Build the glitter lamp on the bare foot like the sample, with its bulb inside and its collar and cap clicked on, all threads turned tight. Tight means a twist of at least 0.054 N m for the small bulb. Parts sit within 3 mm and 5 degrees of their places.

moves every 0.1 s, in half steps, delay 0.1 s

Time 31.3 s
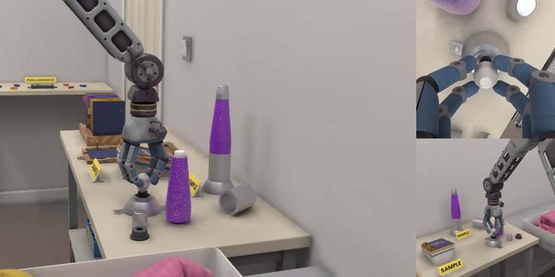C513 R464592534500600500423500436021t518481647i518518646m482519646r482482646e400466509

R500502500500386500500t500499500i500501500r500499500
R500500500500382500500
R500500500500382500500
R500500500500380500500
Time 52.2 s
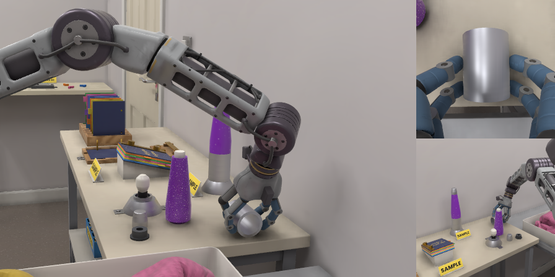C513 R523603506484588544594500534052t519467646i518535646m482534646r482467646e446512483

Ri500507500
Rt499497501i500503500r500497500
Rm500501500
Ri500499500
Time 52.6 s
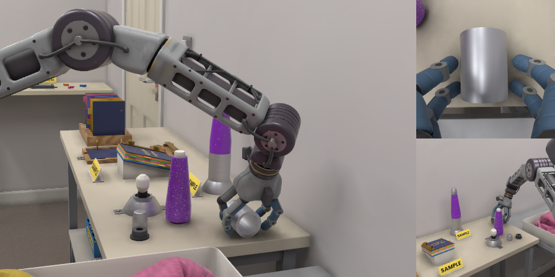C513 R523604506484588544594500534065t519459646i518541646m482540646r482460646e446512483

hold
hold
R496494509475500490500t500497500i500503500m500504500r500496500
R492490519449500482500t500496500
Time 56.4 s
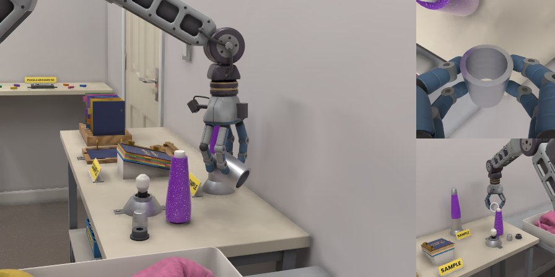C513 R510574516503600498547501588047t518470646i518533646m482532646r482470646e422480503

R454430521512436538500
R452434524506434538500
R447438527501434539500
R444440529498434538500
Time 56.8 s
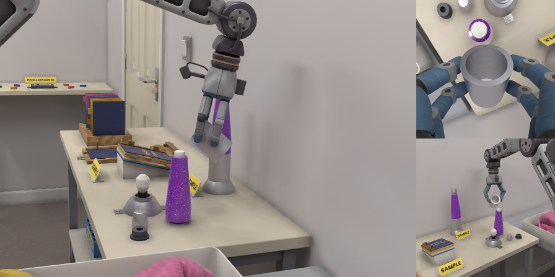C513 R500560521478597500503500600047t518470646i518533646m482532646r482470646e423481503

R440444530493434539500
R437450533487434538500
R433458534484436535500
R426470537480436533500
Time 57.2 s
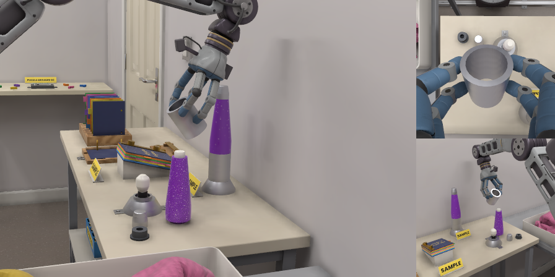C513 R487549526458588480458501591047t518470646i518533646m482532646r482470646e424484510

R423486540477436532500
R426514539473434529500
R433540534472434524500
R447564527469436522500
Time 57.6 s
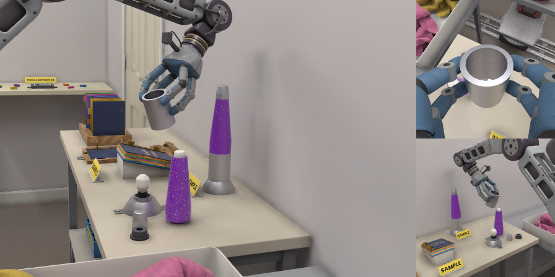C513 R472548533458573446422501562047t518470646i518533646m482532646r482470646e418482522

R463580520467436517500
R474590515464436513500
R481586510467438509500
R490574506474452505500
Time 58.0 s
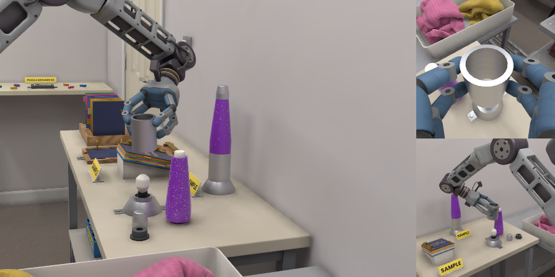C513 R465563535482552417402501522047t518470646i518533646m482532646r482470646e412484535

R494554501485470503500
R498534500492484500500
R500520500496492499500
R500508502
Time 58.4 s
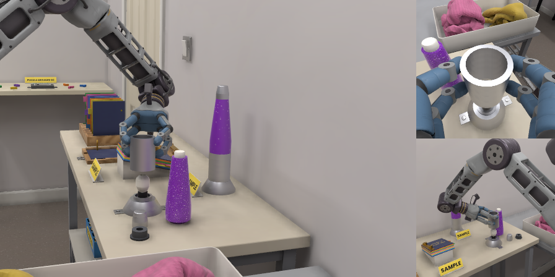C513 R465573536499543410400500501047t518470646i518533646m482532646r482470646e411488543

hold
R500502500500500500500
hold
hold
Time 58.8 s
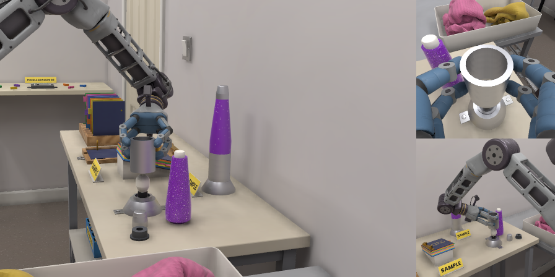C513 R465574536500542409400501500047t518470646i518533646m482532646r482470646e411489544

hold
R500522498504500501500
R501544496508500502500
R501564496507500504500
R500564500
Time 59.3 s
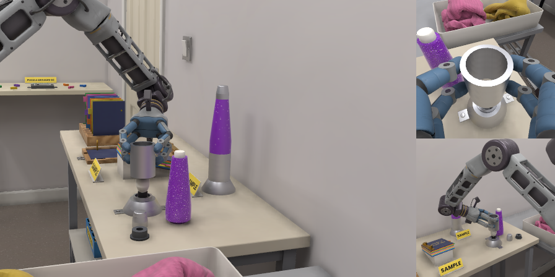C513 R465579535500545411400500500047t518470646i518533646m482532646r482470646e412490544

R500552500
R500534500
R500522500
R500516502
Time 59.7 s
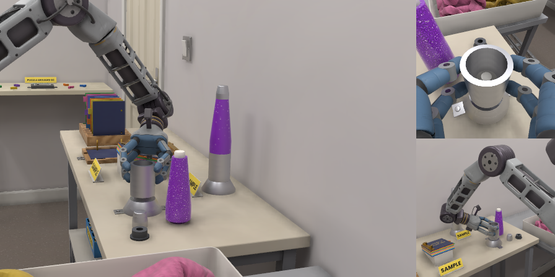C513 R465589535499546411400499500047t518470646i518533646m482532646r482470646e415495546

R500508500
R500504500
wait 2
R500510500
R500516500
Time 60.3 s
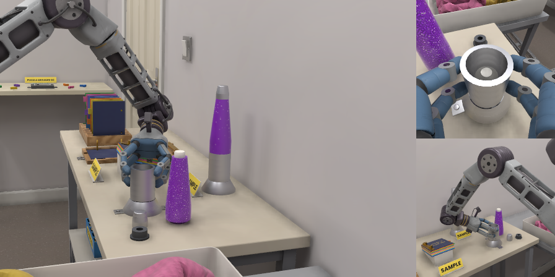C513 R465591535499546411400499501047t518470646i518533646m482532646r482470646e416496547

R500520500
R500522500i500447472
R500522500
hold
R500512500
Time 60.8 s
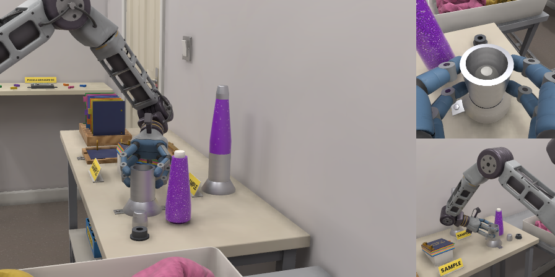C513 R465591536499546411400499501047t519470646i518533646m482532646r482470645e416497547

R500504500
R500504500
R500504500
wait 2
R500502500
R500498500
hold
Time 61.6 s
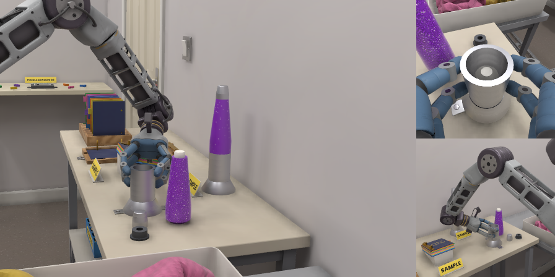C513 R465591536499546411400499501047t518470646i518533646m482532646r482470645e416496547

R500496500
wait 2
R500498500t500520494i500469490m500470490r500529490
R500500500t501500500i500499500m500499500r500501500
Rt500499500i500500501m500500501r500500501
R500500500i500500501m500499500r500499500
Rt499500500i500499500m500499500
Ri500500499m500500499
Rt500496500i500503499m500504499r500496500
R500484508t501494500i500505499m500505499r500493500
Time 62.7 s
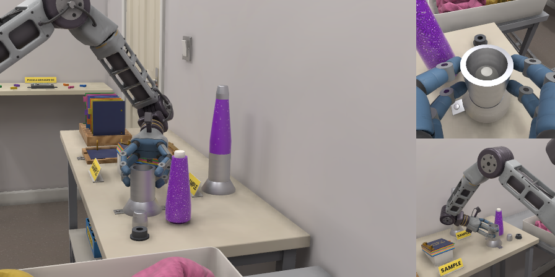C513 R465591536499546411400499501053t518467646i518536647m482535647r482467646e416496547

R500456520i500504500m500504500
R504424530516502500500i500501500r500497500
R510402529541508499500m500500501r500499501
R522392511562512497500
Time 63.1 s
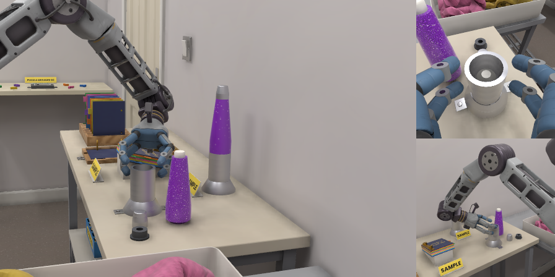C513 R465583539499549413400499501063t519461646i518540646m482539646r482461646e413492545

R535396489569512495500
R550414458571510493500t500500501
R562438434571510493500
R566470414571512493500
